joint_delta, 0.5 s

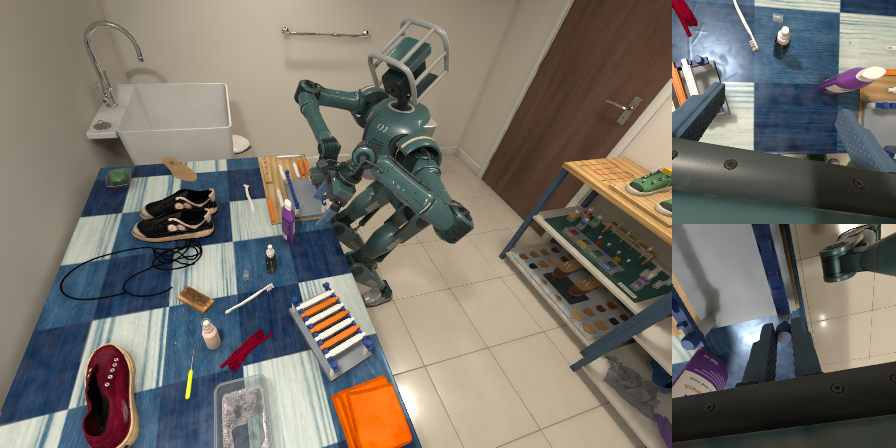R joints 105 -5 -101 95 -76 76 6, 333 113 845, 0 1 -100, -100 0 0, 16. L joints 94 83 -63 118 92 -89 24, 428 369 1015, 50 -8 -86, -18 -98 -1, 110. Torso joints 268. Base. Camera 622 1001 1594, -27 -67 -69, -96 28 10

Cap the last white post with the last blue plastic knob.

R488501487507486487506484 B500500500
